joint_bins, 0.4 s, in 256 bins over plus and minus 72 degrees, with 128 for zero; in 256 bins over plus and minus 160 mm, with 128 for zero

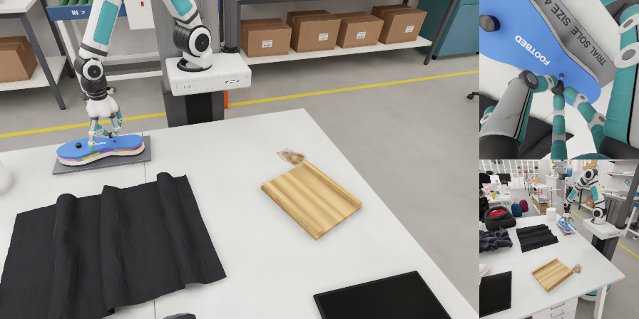R joints 62 19 128 0 33 -138, 250 -358 109, 0 0 -100, 24 97 0, 16, tips 0 -17 147, 103 -34 137, 8 12 147, -10 13 147, -104 -34 136. Torso joints 715. Base. Camera 1236 -158 765, -72 22 -66, 28 96 2

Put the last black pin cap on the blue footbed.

128 128 128 128 128 128 1 128 128 128 128 128 128 128 128 128 128 128 128 128 128 128 128 128 128 128
